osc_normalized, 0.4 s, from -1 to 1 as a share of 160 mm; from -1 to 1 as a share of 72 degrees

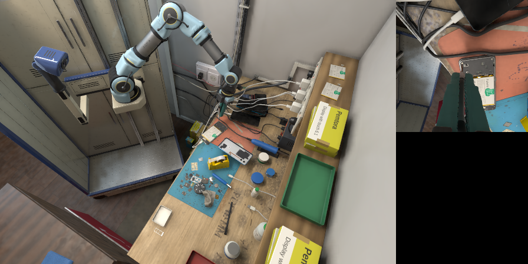R 620 -359 75, -21 -5 -98, 22 -98 1, 7. Camera 317 -1052 970, 14 56 -82, 96 -28 -3

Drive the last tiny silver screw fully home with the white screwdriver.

[0.001, -0.001, -0.034, 0.000, 0.000, -0.006, 1.00]
